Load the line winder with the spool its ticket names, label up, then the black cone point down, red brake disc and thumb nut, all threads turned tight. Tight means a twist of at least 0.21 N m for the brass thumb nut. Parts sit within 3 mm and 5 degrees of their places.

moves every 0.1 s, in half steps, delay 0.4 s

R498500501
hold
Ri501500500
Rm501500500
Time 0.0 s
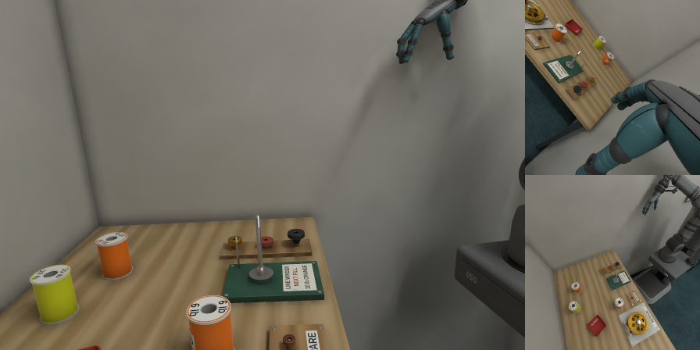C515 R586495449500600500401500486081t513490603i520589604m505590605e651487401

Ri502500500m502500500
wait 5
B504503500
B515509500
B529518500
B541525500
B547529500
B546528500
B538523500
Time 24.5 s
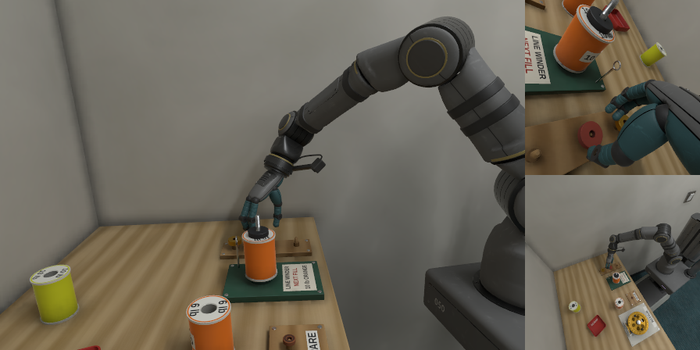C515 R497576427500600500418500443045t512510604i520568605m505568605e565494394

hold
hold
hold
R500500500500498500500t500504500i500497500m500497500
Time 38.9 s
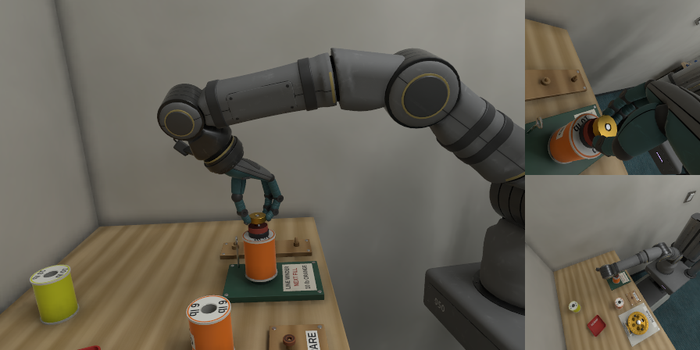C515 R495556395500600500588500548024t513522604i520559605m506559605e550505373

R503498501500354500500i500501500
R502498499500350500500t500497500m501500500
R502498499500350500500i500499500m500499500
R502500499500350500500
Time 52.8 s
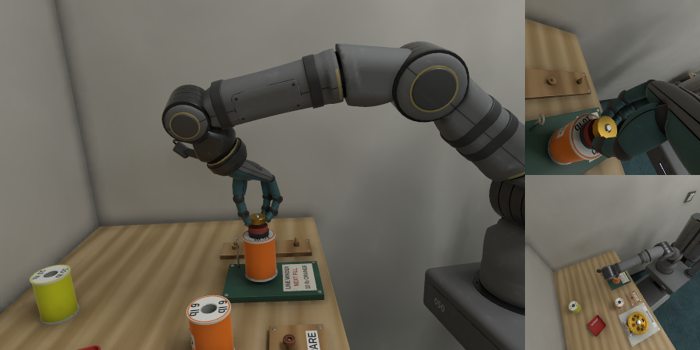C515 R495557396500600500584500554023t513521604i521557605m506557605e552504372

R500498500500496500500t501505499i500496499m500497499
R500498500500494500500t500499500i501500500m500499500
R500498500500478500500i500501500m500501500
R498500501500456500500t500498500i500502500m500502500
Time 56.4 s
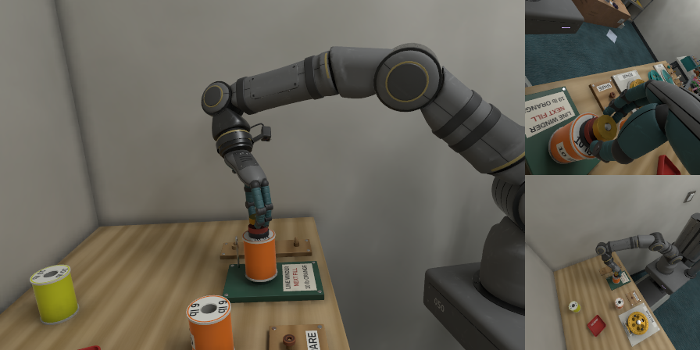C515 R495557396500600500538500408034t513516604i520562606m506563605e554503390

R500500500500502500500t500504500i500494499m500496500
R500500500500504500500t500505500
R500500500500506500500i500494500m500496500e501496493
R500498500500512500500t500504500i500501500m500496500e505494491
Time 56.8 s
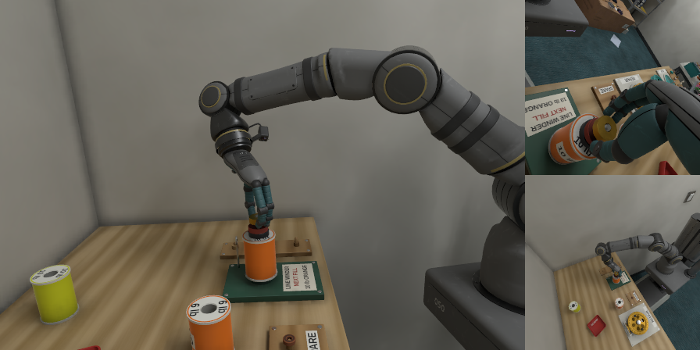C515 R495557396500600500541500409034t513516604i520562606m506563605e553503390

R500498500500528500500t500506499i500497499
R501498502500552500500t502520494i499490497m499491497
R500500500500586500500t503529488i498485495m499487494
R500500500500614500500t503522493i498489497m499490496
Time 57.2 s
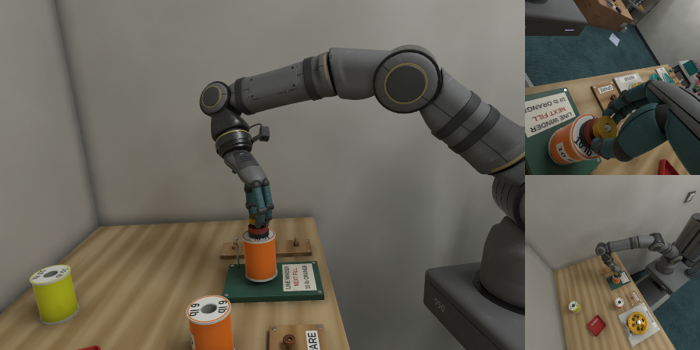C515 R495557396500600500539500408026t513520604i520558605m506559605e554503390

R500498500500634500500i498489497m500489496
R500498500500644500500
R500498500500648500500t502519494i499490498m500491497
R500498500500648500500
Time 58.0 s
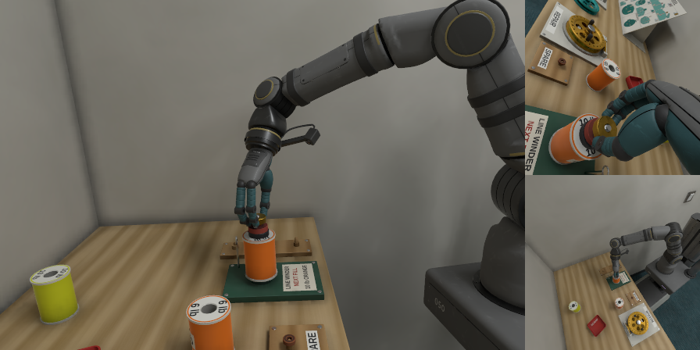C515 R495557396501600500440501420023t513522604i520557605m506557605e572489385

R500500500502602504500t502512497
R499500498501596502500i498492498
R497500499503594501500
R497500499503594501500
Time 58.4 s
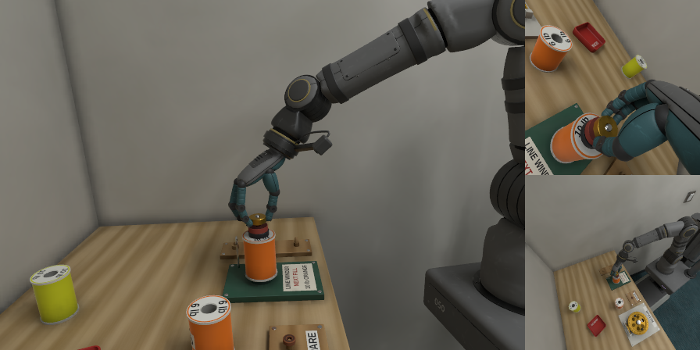C515 R495557396502600500402502482023t512522604i521557605m505558605e588483381

R498498501504604500500t503513497i498491498m500491497
R498498501504622500500
R496498502504636500500
R496498502504646500500
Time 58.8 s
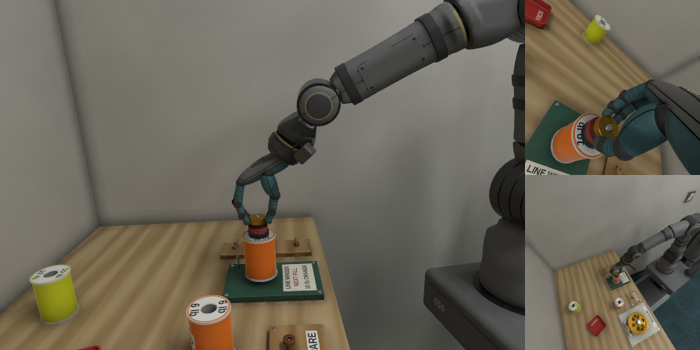C515 R495557395501600499405501532023t512523604i520558605m505559605e593482380

R496498502504650500500
R498500501504650498500
R498500501504650498500
R500500500504650498500t503512496i499493498m501493497
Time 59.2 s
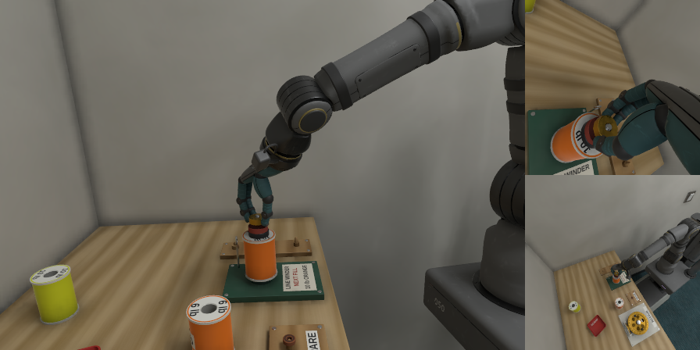C515 R495557395501600498442502582023t512523604i520558605m505558605e588483377

R500500500502650499500t503512497m501494498
R500500500501648497500t503511497i499494498
R500500500501620497500t502512497i499493498
R499500498501578497500t502514496m500493497
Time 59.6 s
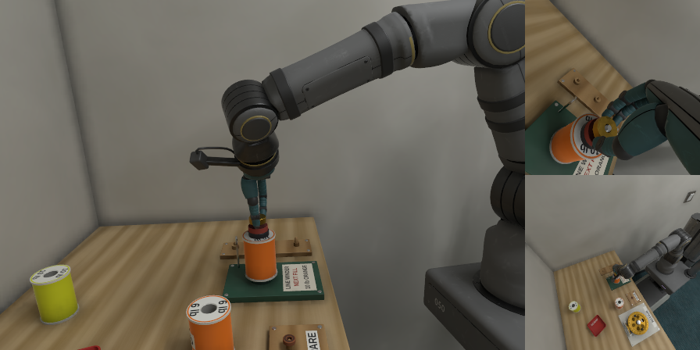C515 R495557395500600499518501598023t512522605i520557605m505558605e571489372

Rt502515496i499492498
R500498500i499491498m499492497
Rt502516495
Rm499491497
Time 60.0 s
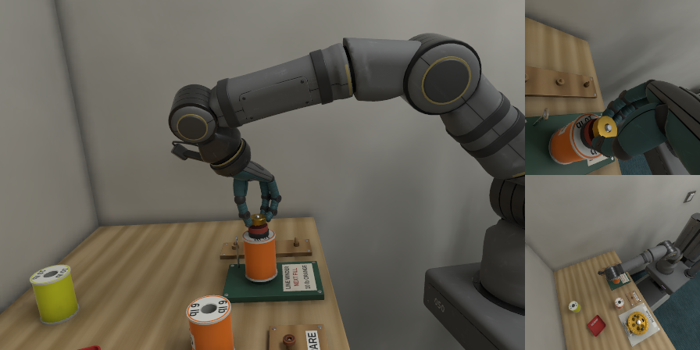C515 R495557396500600500580500561023t513522604i520557605m506558605e555501371

Rm500492497
R500498500500498500500t501507499i499496499m500496499
R500498500500494500500t500499500i499500500m501500500
R500498500500478500500t500499500i500501500m500501500
R500500500500456500500t500498500i500502500m500502500
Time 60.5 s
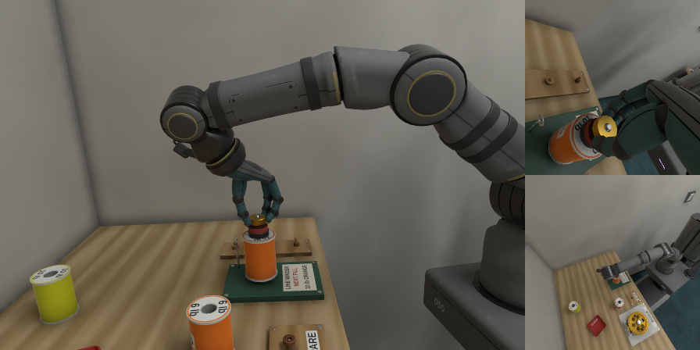C515 R495557395500600500585500552023t513522604i520557605m505558605e551504372

R500500500498424501500t500498500i500502500m500502500
R501500502500392500500t500497500i500503500m500503500
R500498500500370500500m500502500
R502498499500358500500t500498500
R502498499500352500500
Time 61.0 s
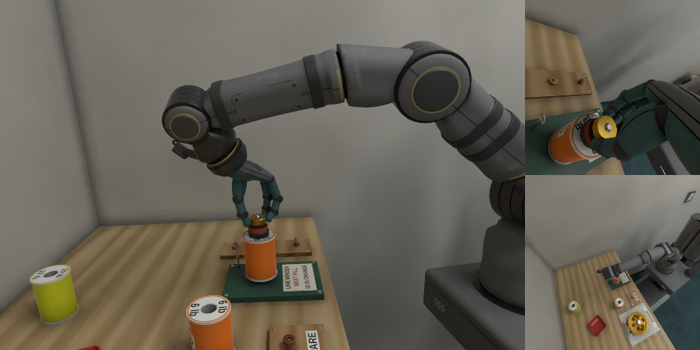C515 R495557395500600500580500559027t513520604i520559606m505559605e553503371

R502500499500350500500
R502500499500350500500
R502500499500350500500
R502500499500358500500
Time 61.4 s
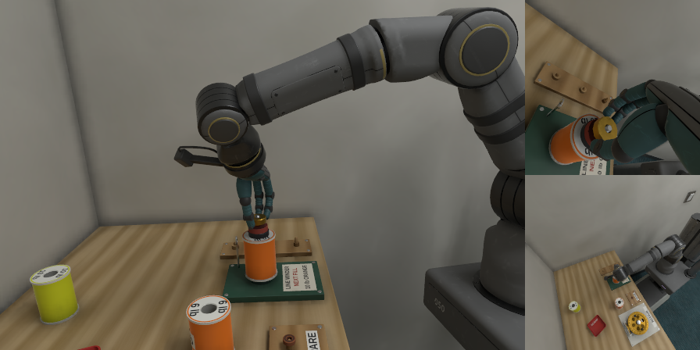C515 R495557396500600500532500595032t513517604i520562606m505562605e566492370

R500500500500368500500
R500498500501380502500
R499498503501390502500
R497498503501398502500
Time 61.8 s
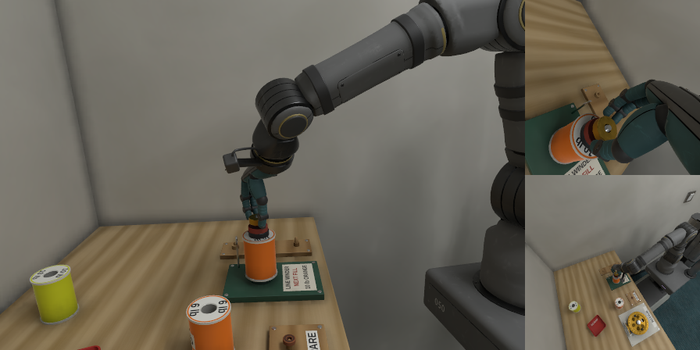C515 R495557395501600499455501589033t513517604i520562606m505562605e583484375

R498498505501404502500
R495498504501402502500
R496498502499396503500
R496496500499386503500
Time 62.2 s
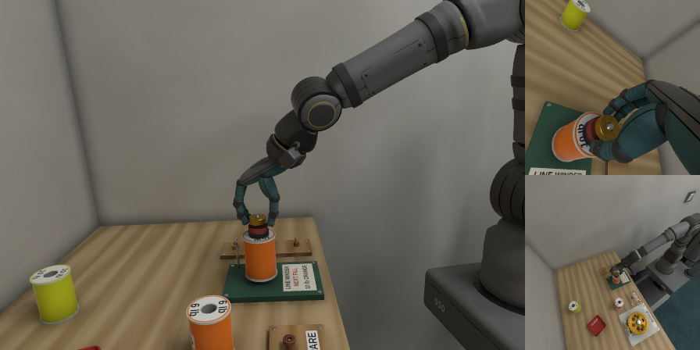C515 R496557395502600499409502541033t513517604i520562606m505562605e593482379

R496496500497372503500
R494496501497362503500
R494496501497354503500
R496498500497350503500
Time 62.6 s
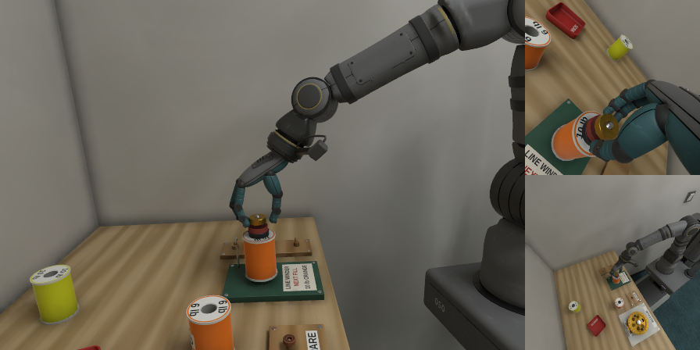C515 R496557396503600500400503492033t513517604i520562606m505562605e591482381

R497500499496350502500
R500500500496350500500
R501500502497350499500
R501500502497360499500
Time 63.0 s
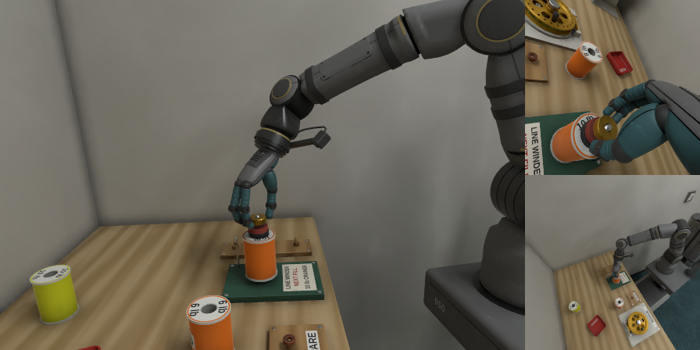C515 R495557396501600501429502430033t513517604i520562606m505562605e578486383

R501500502497400499500
hold
R502498499500478500500
R502498499500492500500
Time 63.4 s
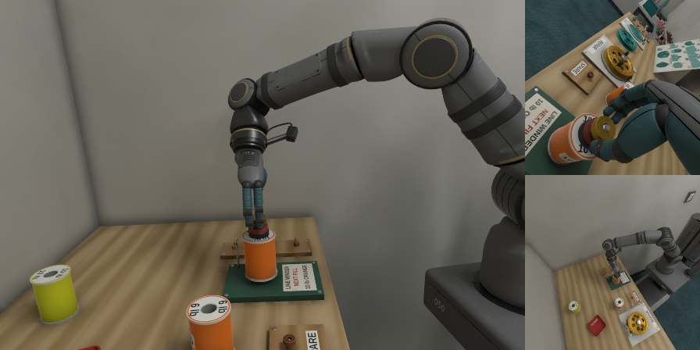C515 R495557396500600501501501400033t513517604i520562606m505562605e561496388

hold
hold
hold
R500500500500502500500t500504500i500496500m500496500
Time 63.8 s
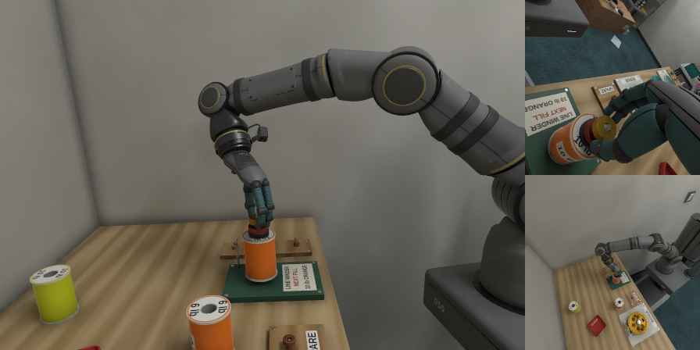C515 R495557396500600500542500409033t513517604i520562606m505562605e553504390

R500500500500504500500t500505500i500494500m500495500
R500500500500506500500m500495500
R498500501500512500500t500504499i499498499m500498499
R501500502500530500500t501515496i499494498m500494497
R501500502500552500500t502525491i498489496m500489495e526470491
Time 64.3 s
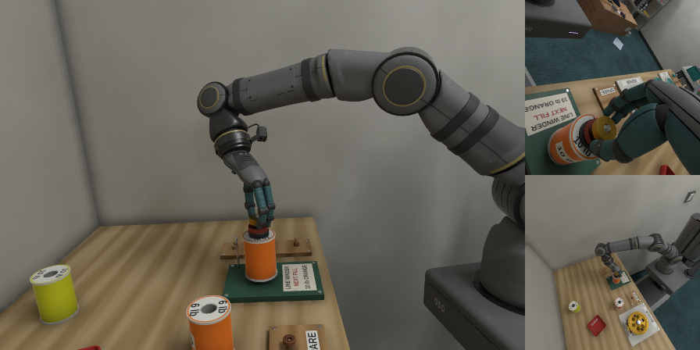C515 R495557396500600500544500410032t513517604i520562606m505562605e553504390

R500498500500586500500t503527490i498487496m500488495
R500498500500614500500t503527490i498486496m499487495
R500498500500636500500
R500498500500646500500t503525491i498487496m499489496
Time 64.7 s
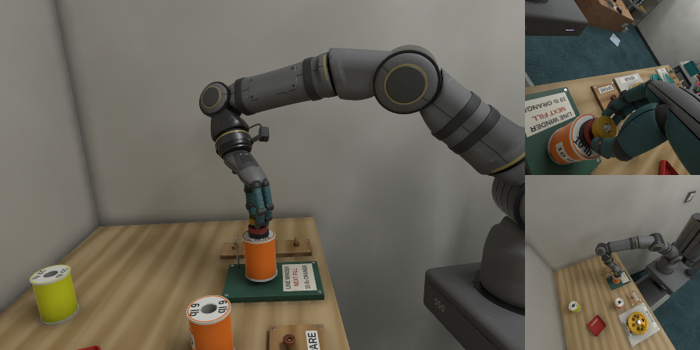C515 R495557396500600500538500408024t513521604i520558605m505558605e554503390

R500498500500650500500t503522492i498489497m500491497
R500498500500650500500t503519494i498491498m500493498
R500498500500648500500t503517495i499492498m501494498
R500500500500646500500t502514496i499493498m500494498
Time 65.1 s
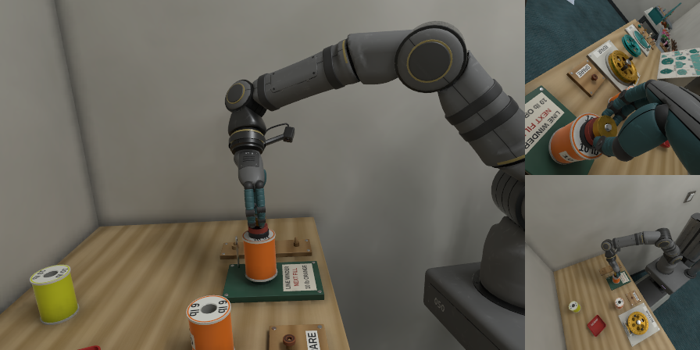C515 R495557396500600500488500401022t512522604i520557605m505556604e563494387

R500500500501632502500t502512497m500495499
R500500500501616502500t502511497i499494498
R500498500502602504500t503512497i498493498m500494498
R497498499501596502500t503513496i498491498m500492497
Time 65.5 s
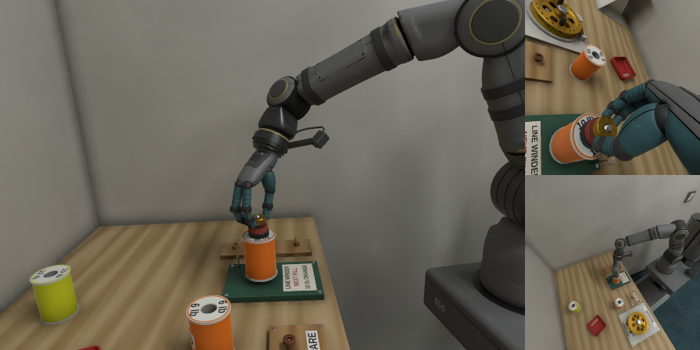C515 R495557396501600500420501439022t512522604i520557605m505557605e580485382

R497498499501596502500t503515496i498490498m500491497
R497498499503596501500t503518494i498488497m500490496
R497498499504608500500
R496498502504624500500
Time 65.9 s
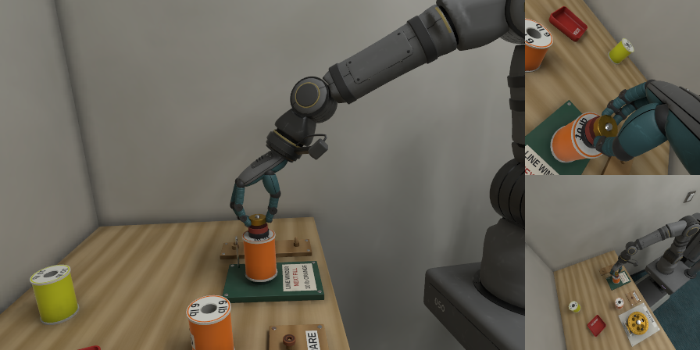C515 R496557396502600500400502502023t512523604i521558605m505558605e592482380

R496498502504638500500t503517495
R496498502505648502500
R496498502506650499500
R496498502506652499500t502516495i499489497m500491497
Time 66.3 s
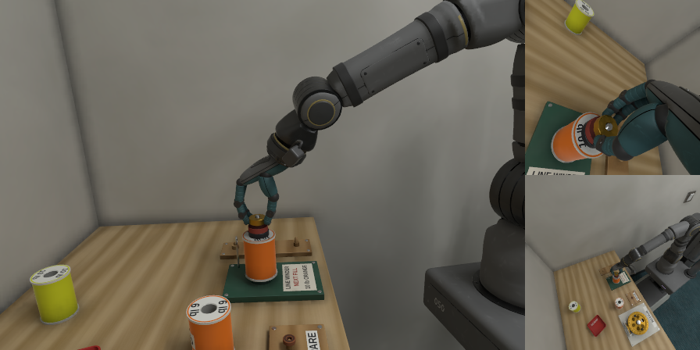C515 R495557395501600498413502550022t513524604i520558605m505558605e592482379

R498498501504652498500t502516495i499491498m500492498
R498498501504652498500t502516495m500493498
R498498501501652497500t502515496i499492498
R499500503501650497500t502514496i499492498m501494498
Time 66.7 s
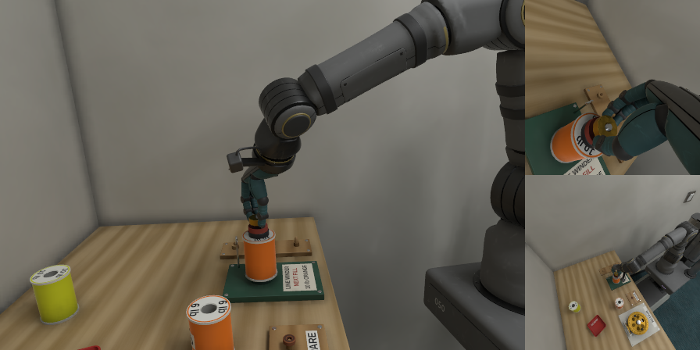C515 R495557395500600498470502595022t513523604i520557605m505557605e580485374

R498500501501622497500t503512497i499493498
R498500501501580497500
Rt503511497i498494498m500494498
hold
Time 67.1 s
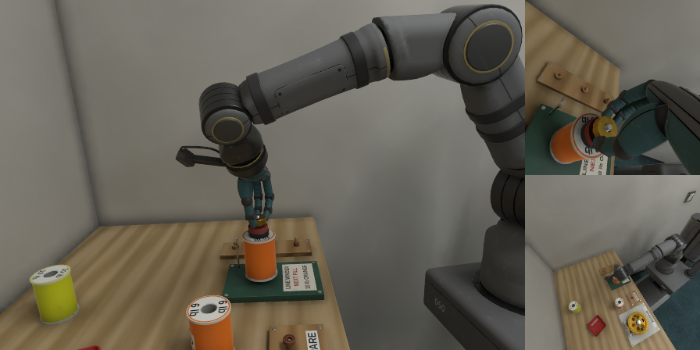C515 R495557395499600500548501588022t512522604i520557605m505557605e562495370

hold
R501498502t503513496i499492498m500493497
R501498502499500498500t503516496i499490498m500491497
Rt503516495
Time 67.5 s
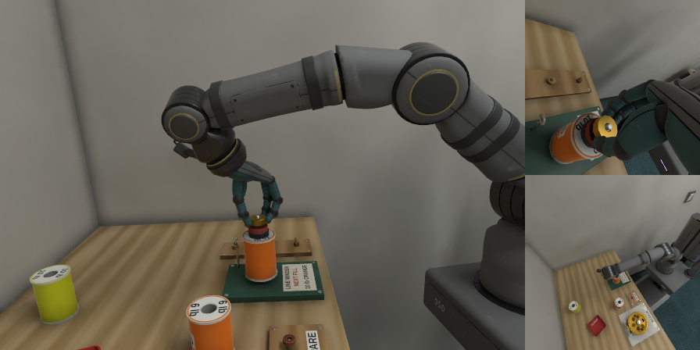C515 R495557395499600500586500552023t512522604i521557605m506558605e552504371

R499498503499498498500t501508498i499496499m500496499
R499498503500494500500t499500500i499501500m500501500
R499498503500478500500t500499500i499502500
R500500500500456500500t500498500i500502500m500502500
R500500500500424500500t500498500i500502500m500502500
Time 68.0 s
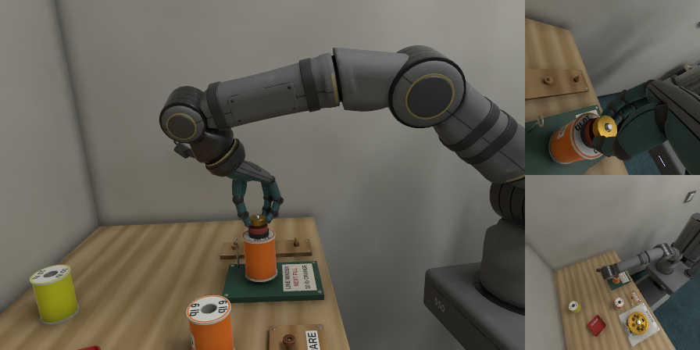C515 R495557395500600500587500550023t513522604i521557605m505557605e551505372

R500500500500394500500t500498500i500503500m500503500
R502500499500370500500t500498500i500501500
R502500499500358500500m500501500
R502498499500352500500t500498500i500500499
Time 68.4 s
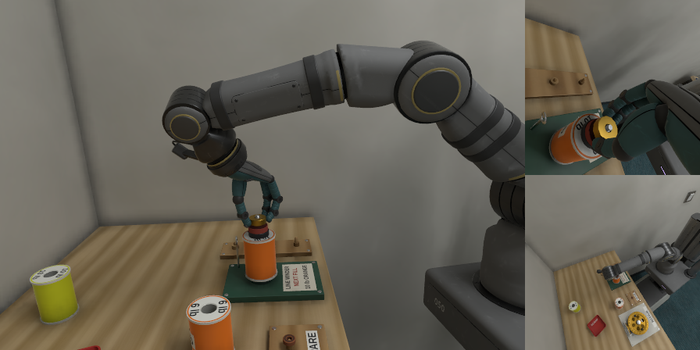C515 R495557396500600500580500561027t512520604i520560605m505560605e552504371

R502500499500350500500i500501500
R502500499500350500500i500501500
R502500499500350500500
R501500497500358500500
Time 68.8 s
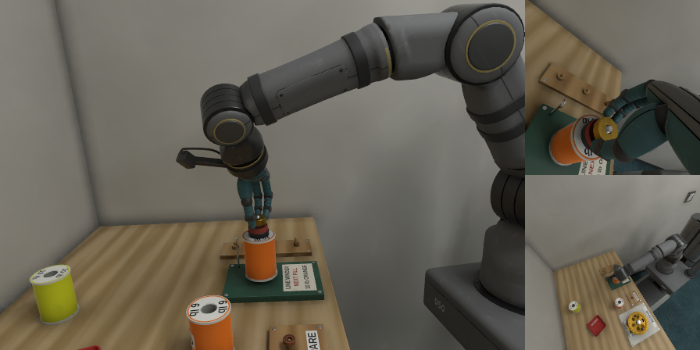C515 R495557396500600500526500597031t512518604i520561605m505562605e565493369

R502500499500368500500
R500500500500378500500
R499500503501388502500
R497498503499396503500
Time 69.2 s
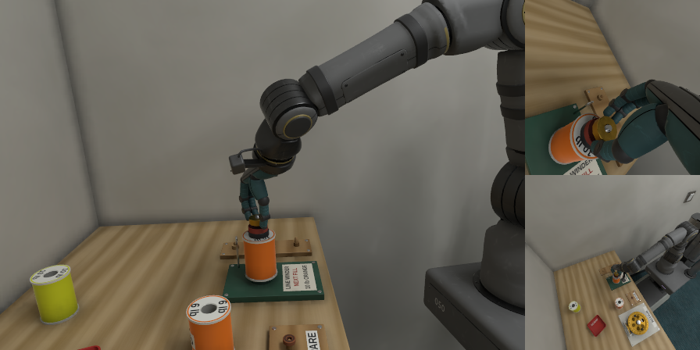C515 R495557396501600499449501586033t512517604i520562605m505562605e582484375

R498498505501402502500
R497498503501402502500
R496498502499398503500
R494496501498390505500
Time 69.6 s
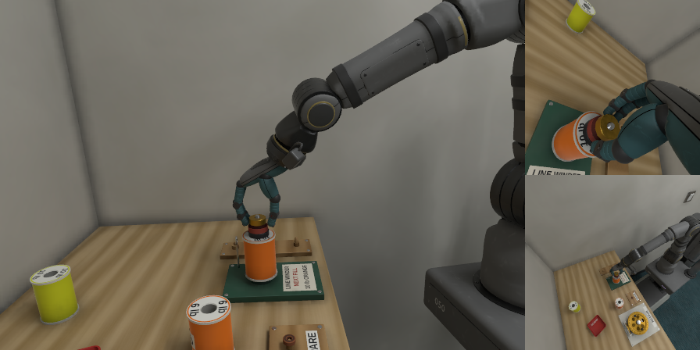C515 R496558395502600499407502537033t512517604i520562605m505562605e592482379

R494496501498376505500
R494496501498364505500
R496498500497354503500
R496498500496350502500
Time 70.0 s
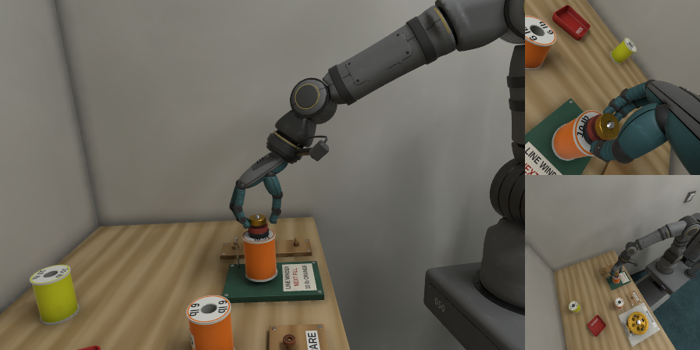C515 R496558396503600500401503487033t512517604i520562605m505562605e591482381

R498500501498350501500
R500500500498350501500
R501502502497350499500
R501500502497360499500
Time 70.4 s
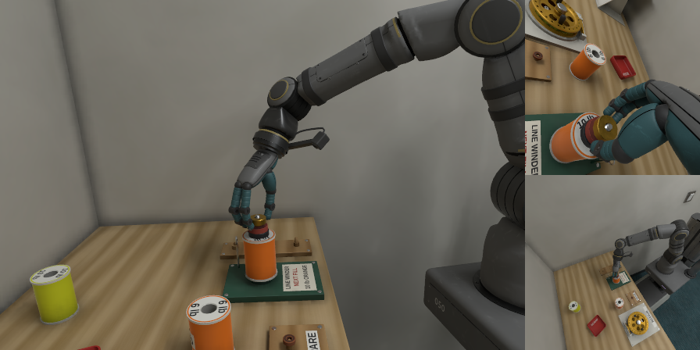C515 R495557396501600501433501425033t512517604i520562605m505562605e578486383

R501500502497400499500
R500500500499442498500
hold
hold
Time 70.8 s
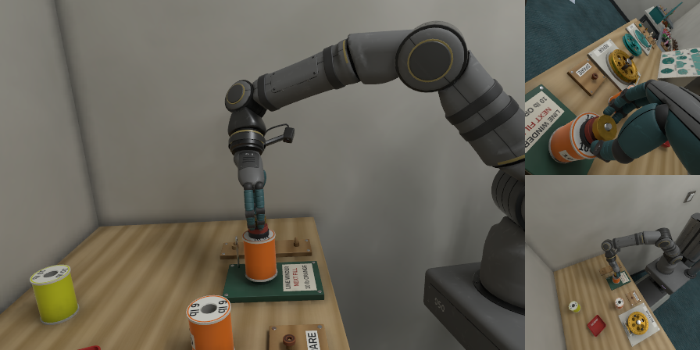C515 R495557396500600501507501400033t512517604i520562605m505562605e561496388

hold
hold
R500498500500502500500t501503500i500497500m500496500
R500498500500504500500t501509500i500491500m500491500
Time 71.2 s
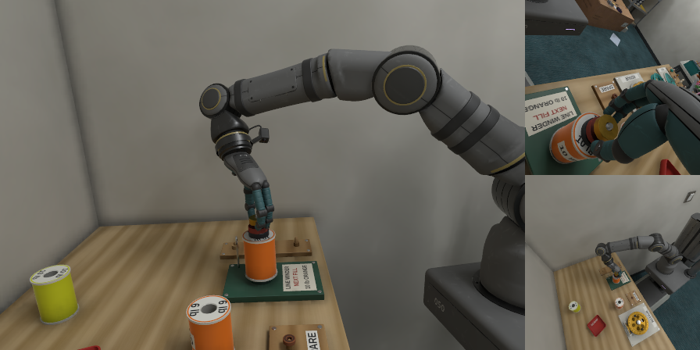C515 R495558396500600500540500409033t512517604i520562605m505562605e553503390

R500498500500506500500t500507500i500490500m500495500
R500500500500512500500t500504500i499500500m500499500
R501500502500530500500t501506498i499497499m500496498
R501500502500552500500t502520494i498491497m499490496e528470490
R501500502500586500500t504530488i498483495m499484493
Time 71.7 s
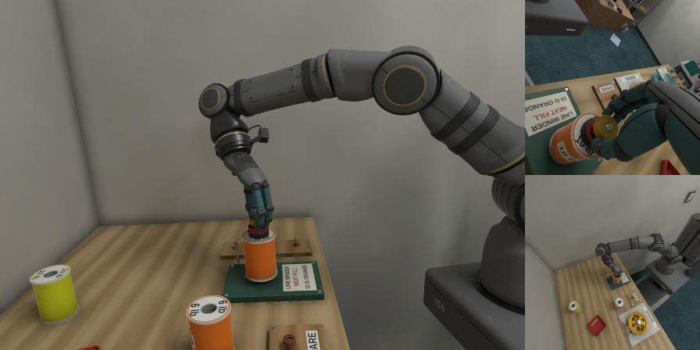C515 R495557396500600500540500408025t513521605i520559606m505558606e553503390

R500498500501614502500t503525491i499486496m499486495
R500498500501634502500t504522492i499488496m500488495
R503498501501644502500m500489496
R503498501498648501500t504523492
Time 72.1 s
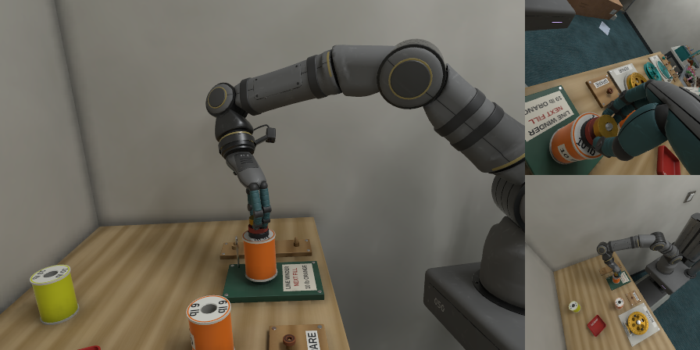C515 R495558396501600500524500403023t512522604i520558605m505557605e555501389

R503498501498648501500t504525491
R503500501498646501500t505528489i498487496m499487495
R503500501500642500500t505532485i497484494m499484493
R502500499500630500500i497484495
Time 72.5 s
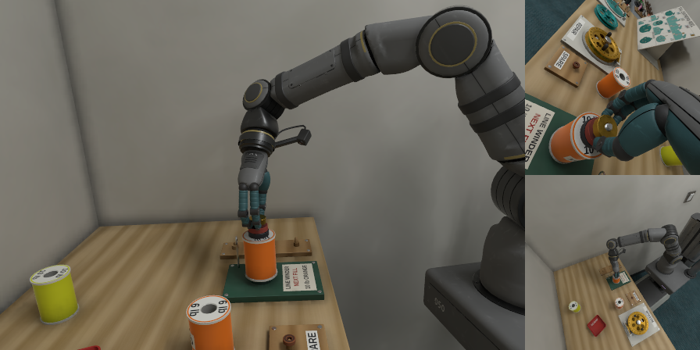C515 R495558396500600501457501410022t512522604i521557605m505556605e567491385

R502500499501614502500t506531486
R499500498501602502500i498483494
R499500498501596502500
R498500496503594501500
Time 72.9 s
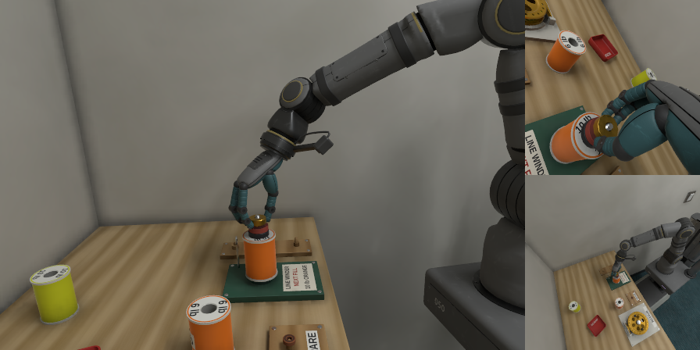C515 R495558396501600500406501466022t511523604i520557605m505557605e585484381

R498500496503594501500
R497498499503604501500
R497498499503622501500
R496498500504636500500
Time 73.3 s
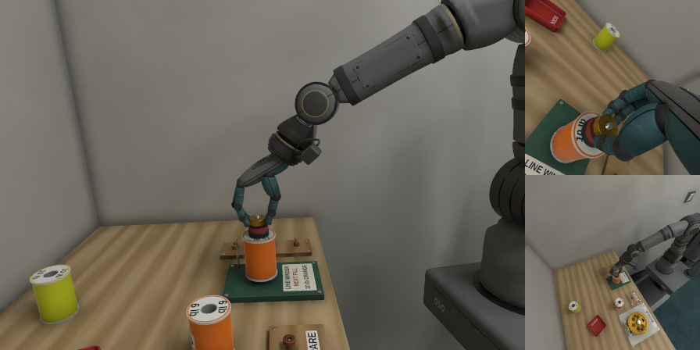C515 R496558396501600499402501521021t513524604i520558605m505557605e593482380

R496498500504646500500
R496498502504648498500
R498498501504650498500
R498498501504650498500
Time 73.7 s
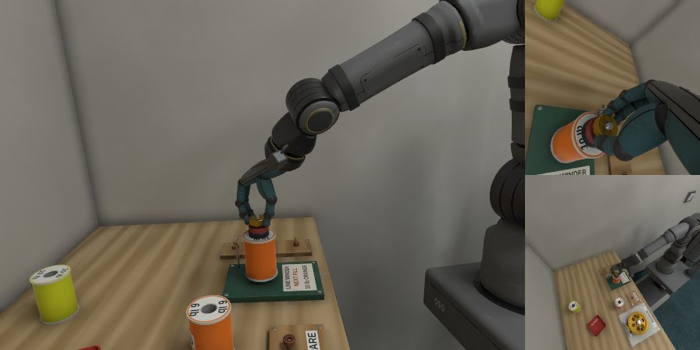C515 R496558396500600498429502570021t512524604i520558605m505557605e591482378

R498498501504650498500
R498498501501650497500
R498498501501650497500
R498498501501622497500
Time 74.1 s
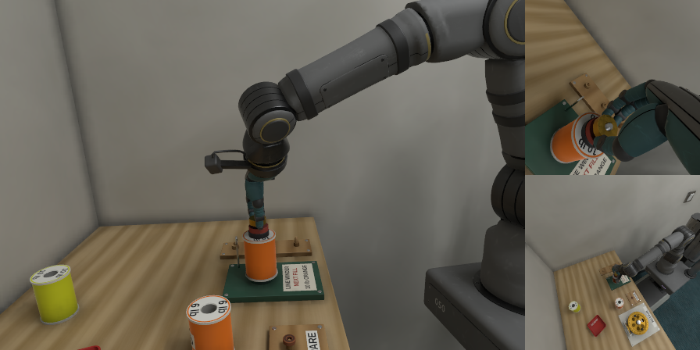C515 R495558395499600499498501600021t512523604i520557605m505556605e576487373

R500498500501578497500
hold
R501498502499514498500t512531486
hold
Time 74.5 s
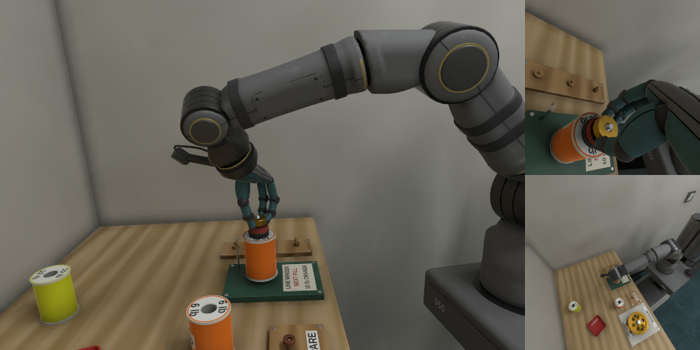C515 R495558395499600500570501571021t509523604i521557605m505557605e558498369

hold
Rt512530487m500486494
R499498503500498500500t506515496i498492498m500493498
R499498503500492500500t499500500i500501500m500500501
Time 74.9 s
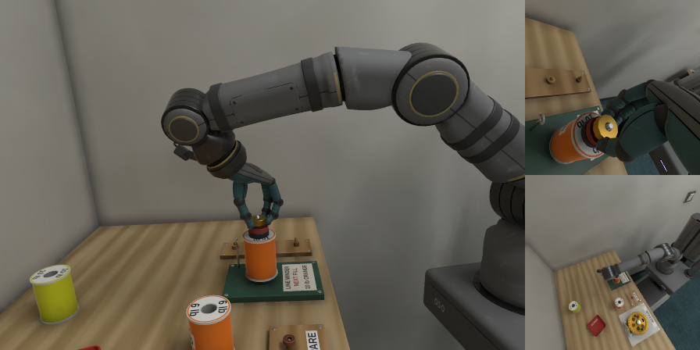C515 R495558395500600500585500553020t508524603i521556605m505556605e552504371

R499498503500478500500t500499500m500501500
R500498500500460500500t500499500i500502500m500502500
R500500500500428500500t501499499i500502500m500502499
R500498500498400501500t500498500i500503500m500503500
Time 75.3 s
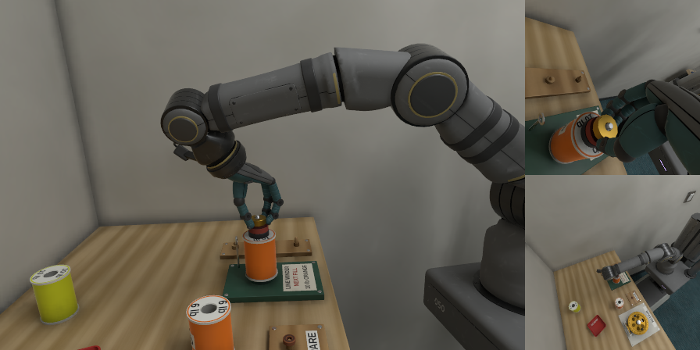C515 R495558395500600500585500553021t508523604i521557605m505556605e551504371

R501498502498376501500t503494500i500505500m500505500
R502498499500372500500t504495501i499503500m501504500
R502500499502402499500t504497501i499501500m501502500
R501500497502442499500
